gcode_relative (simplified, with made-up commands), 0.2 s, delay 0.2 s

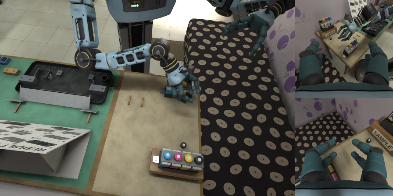R 522 74 142, 64 43 -63, 55 -83 -1, 38, tips 19 -27 131, 19 27 131, -19 27 131, -19 -27 131. L 421 279 290, 32 -85 -41, -94 -35 1, 112, tips 19 66 131, 19 -66 131, -19 -66 131, -19 66 131. Base. Camera 785 -204 679, -48 17 -86, 29 96 3

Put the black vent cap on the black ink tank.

T1 G91 G1 X39.1 Y-15.6 Z-18.7 A0.5 B-0.8 C-9.1 S37.5
